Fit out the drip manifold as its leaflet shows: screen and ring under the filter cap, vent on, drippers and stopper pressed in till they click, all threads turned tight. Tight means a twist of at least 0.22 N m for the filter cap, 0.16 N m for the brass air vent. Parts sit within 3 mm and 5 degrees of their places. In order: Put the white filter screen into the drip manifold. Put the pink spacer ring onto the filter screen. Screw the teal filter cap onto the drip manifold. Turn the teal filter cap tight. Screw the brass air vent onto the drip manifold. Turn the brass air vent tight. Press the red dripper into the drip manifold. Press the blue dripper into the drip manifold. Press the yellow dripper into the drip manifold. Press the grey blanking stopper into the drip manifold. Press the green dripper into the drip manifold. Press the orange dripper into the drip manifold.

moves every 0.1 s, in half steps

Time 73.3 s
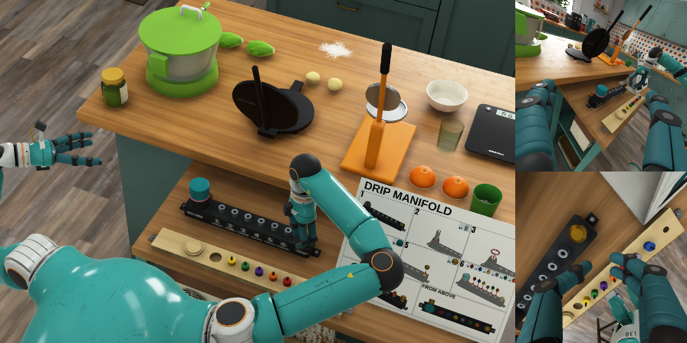C544 R537861558502600496548496413025t500478645i512520646m488520646e575811497 L407825593594515531534467412126t500575645i512426647m488426647e339885549

R489502472498400496500e505502487
R489502472497400497500e506502484
R489502472497400499500
R487504471499400498500
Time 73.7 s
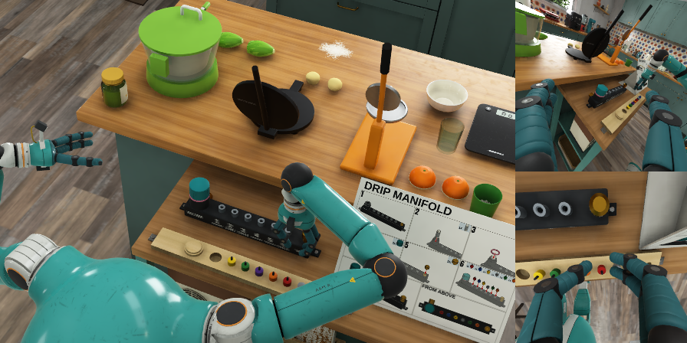C544 R535862552506600498595493471025t500478645i512520646m488520646e576812493 L407825593594515531534467412126t500575645i512426647m488426647e339885549

R489504470501400497500
R490506469501400497500
R491508471501400497500e506498469
R490510474500400496500e506496469
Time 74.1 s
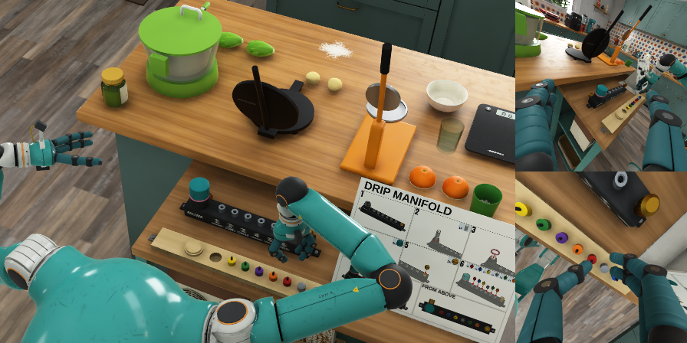C544 R533863546507600505589491545025t500478645i512520646m488520646e578812487 L407825593594515531534467412126t500575645i512426647m488426647e339885549

R491512475500402496500e508502468
R492516477499412498500e507506471
R494522481500430500500e505502472
R496534486500460500500
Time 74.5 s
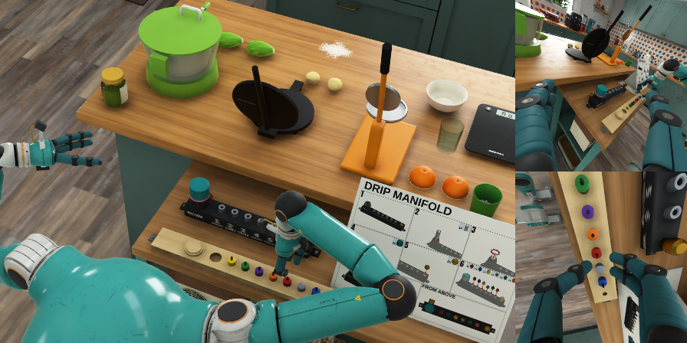C544 R531866541504599509543490590025t500478645i512520646m488520646e579813480 L407825593594515531534467412126t500575645i512426647m488426647e339885549

R496540491
R498526495
R499508498
hold
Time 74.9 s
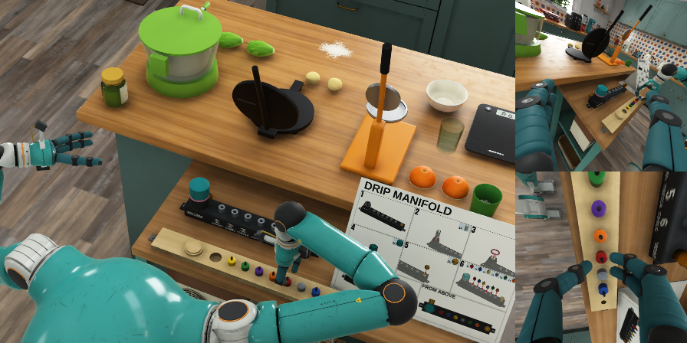C544 R530872539504600509538490592025t500478645i512520646m488520646e580814479 L407825593594515531534467412126t500575645i512426647m488426647e339885549

hold
R501514502
R502528504
R503532501
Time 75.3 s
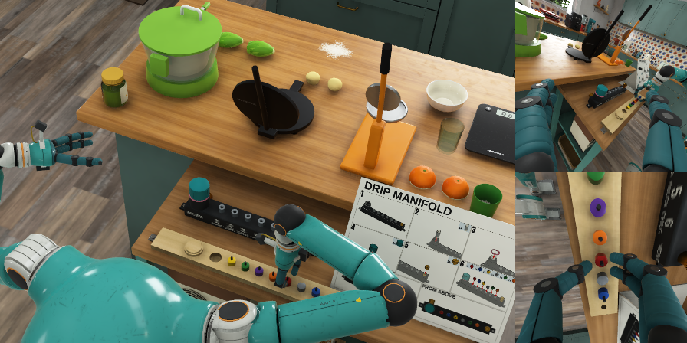C544 R531876540504600509538490592025t500478645i512520646m488520646e580816480 L407825593594515531534467412126t500575645i512426647m488426647e339885549

R502528499t500503500i500496500m500496500
R500518500t500504500
R500510500i500496500m500496500
Rt500504500i500495500m500496500
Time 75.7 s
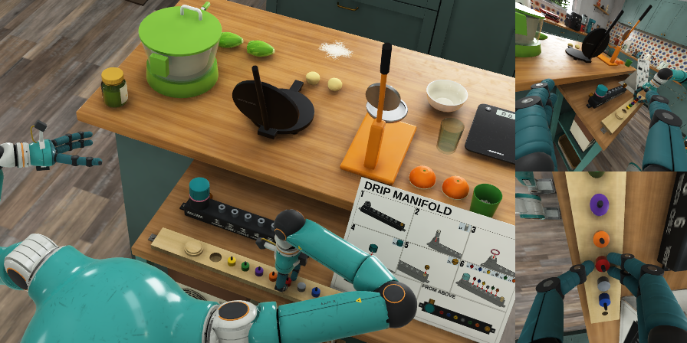C544 R531879540504600509538490592018t500482645i512516646m488516646e580817480 L407825593594515531534467412126t500575645i512426647m488426647e339885549

Rm500496500
Rt500504500i500495500m500496500
R501500502t500499500i500499500m500499500
R501486502t500511496i500491497m500492497
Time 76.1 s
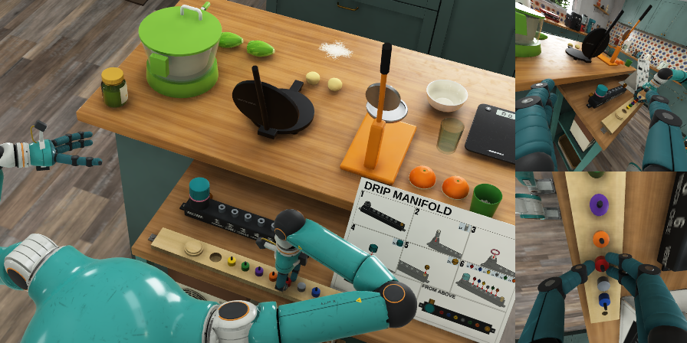C544 R531879540504600509538490592015t500482645i512514647m488514647e580817480 L407825593594515531534467412126t500575645i512426647m488426647e339885549

R499464503t500522489i500483492m500483492
R487440510t500530484i500477489m500478489
R472430521t500527484i500478489
R453450541t500527485i500477489m500477490e484492575
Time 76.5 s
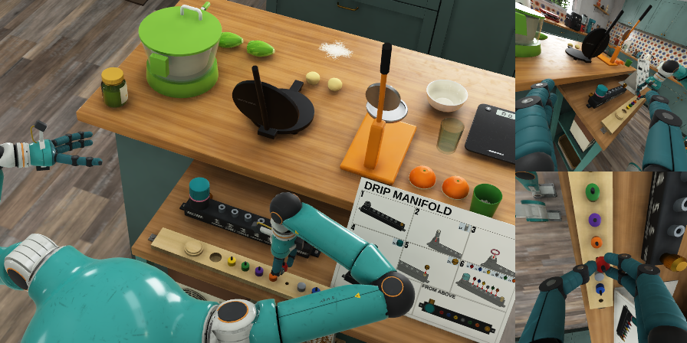C544 R526866543504599510538490592010t500486644i512512646m488513646e579814484 L407825593594515531534467412126t500575645i512426647m488426647e339885549

R435478556m500477489e475498599
R427494562
R427498562
R427500562
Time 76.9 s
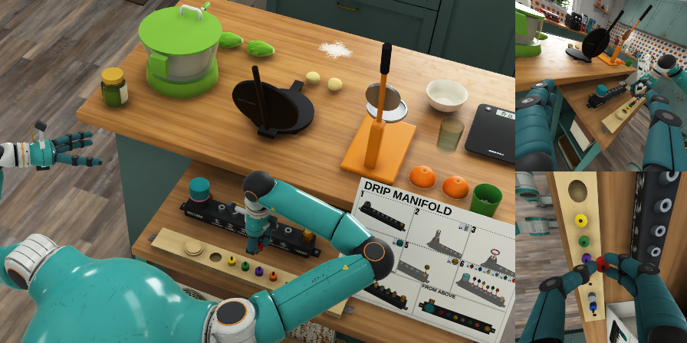C544 R510865557504600509538490592009t500486644i512512646m488513646e571815507 L407825593594515531534467412126t500575645i512426647m488426647e339885549

R427500562
R427500562e438500583
R428500563e437496574
R432500568e436498566
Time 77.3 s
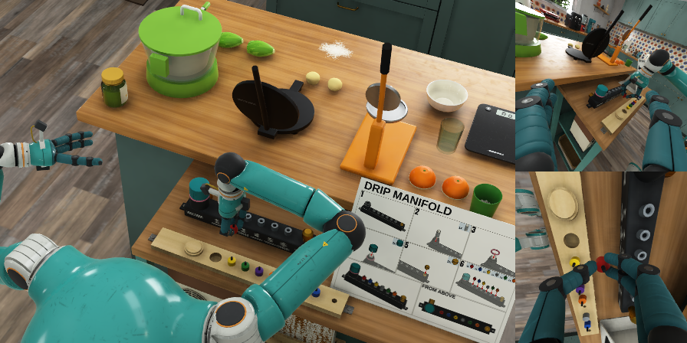C544 R496865569504600509538491592009t500486644i512512646m488513646e558816526 L407825593594515531534467412126t500575645i512426647m488426647e339885549

R441500575
R461500583
R480502586
R495502572
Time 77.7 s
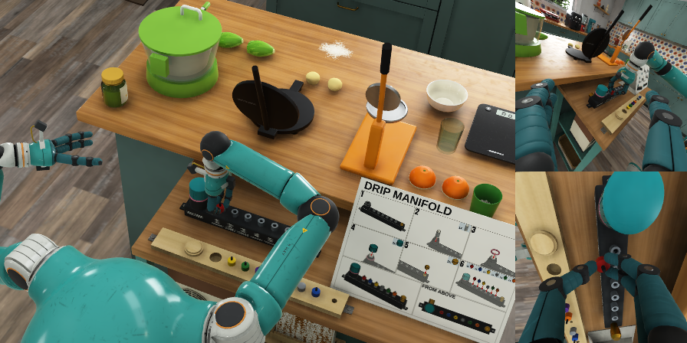C544 R486865586504600508538491592009t500486644i512512646m488513646e544816537 L407825593594515531534467412126t500575645i512426647m488426647e339885549

R505500550
R505500526
hold
R502500499502500499500
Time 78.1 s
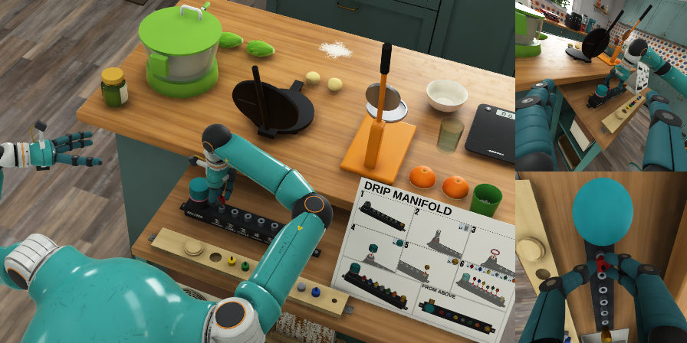C544 R487865593504600509538491592009t500486644i512512646m488513646e541817539 L407825593594515531534467412126t500575645i512426647m488426647e339885549

hold
R500502500502500499500
R500506500
R502510499502500499500
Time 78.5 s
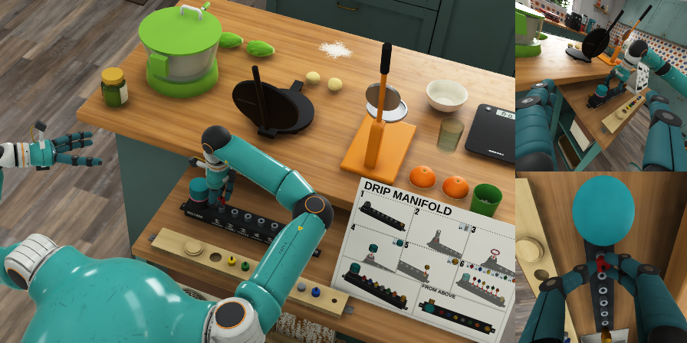C544 R487866593504599510538489592009t500486644i512512646m488513646e541817539 L407825593594515531534467412126t500575645i512426647m488426647e339885549

R502512499
R500512500
R500514500
R500518500
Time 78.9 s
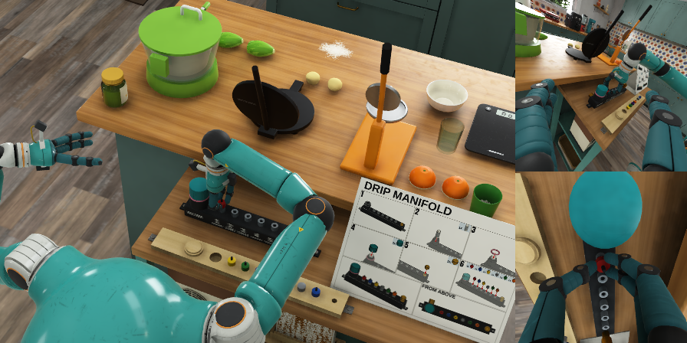C544 R487868593505599510538489592009t500486644i512512646m488513646e542818539 L407825593594515531534467412126t500575645i512426647m488426647e339885549

R500520500
R500518500
R500522500
R500528500
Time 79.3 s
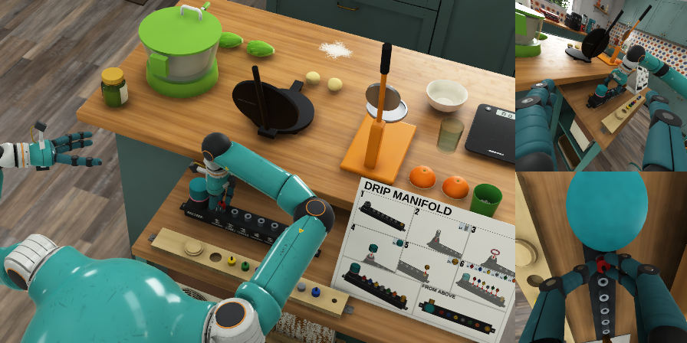C544 R487870593504599511538488592009t500487643i512512646m488513646e542820539 L407825593594515531534467412126t500575645i512426647m488426647e339885549

hold
hold
R500516500
R500506500
R500498500
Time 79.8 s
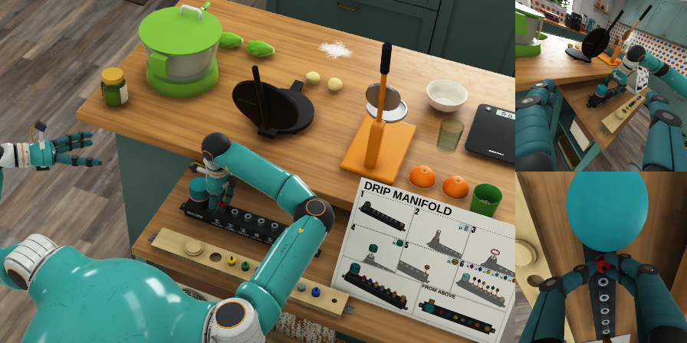C544 R487870593505599511538488592009t500487643i512512646m488513646e542819539 L407825593594515531534467412126t500575645i512426647m488426647e339885549

R500492500
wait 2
R500496500t500521489i500483492m500482492
R500500500t500507497i500494498m500494498
Rt500499500i500501500m500501500
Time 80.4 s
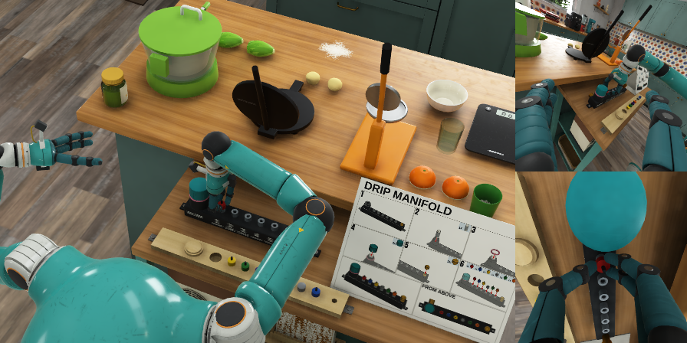C544 R487870593504599511538489592011t500486644i512513646m488514646e542819539 L407825593594515531534467412126t500575645i512426647m488426647e339885549

R499496498t500498500i500502500m500502500
R499480498t500497500i500503500m500503500
R500460491t500497500i500503500m500502500
R500458461t500498500i500504500m500503500
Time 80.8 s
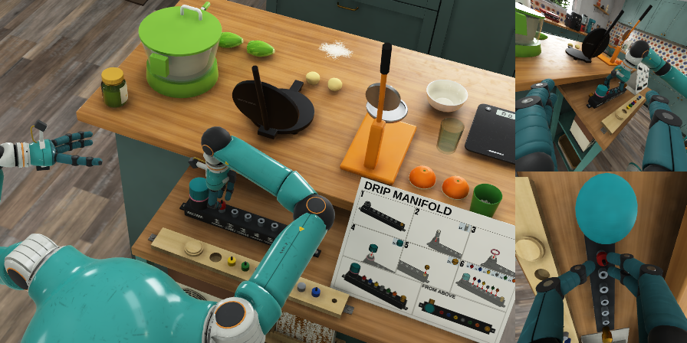C544 R487866592504599510538489592016t500483644i512516647m488517646e542817539 L407825593594515531534467412126t500575645i512426647m488426647e339885549

R500468428t500498501i500504500
R518484413t500498501m500502500
R542496413t500497501i500502500m500502500e564490447
R564504423
